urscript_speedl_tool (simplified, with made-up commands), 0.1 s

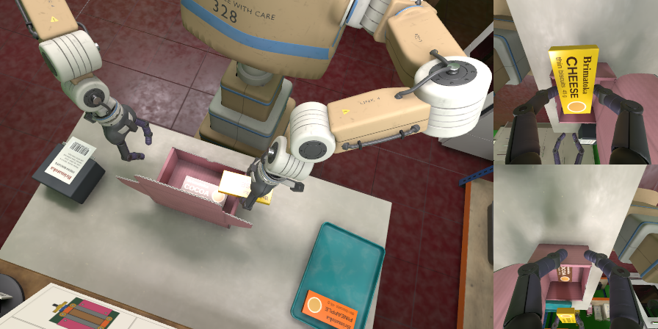R -220 750 329, 24 97 -8, 32 0 95, 26, tips 0 -21 146, 0 21 147. L 46 725 222, -26 96 7, -24 0 -97, 51, tips 0 34 146, 0 -33 146. Base. Camera 854, 6 93 36, 100 -6 0

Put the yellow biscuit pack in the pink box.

right: speedl(in_tool([0.000, 0.000, 0.000, 0.00, 0.00, 0.00]), a=5)
right: rq_move(203)
right: set_thumb([0.000, 0.000, 0.000])
right: set_index([0.000, 0.000, 0.000])
left: speedl(in_tool([-0.235, 0.026, 0.071, 0.03, -0.01, 0.14]), a=5)
left: rq_move(183)
left: set_thumb([0.000, 0.000, 0.000])
left: set_index([0.000, 0.000, 0.000])
set_base([0.000, 0.000, 0.00])
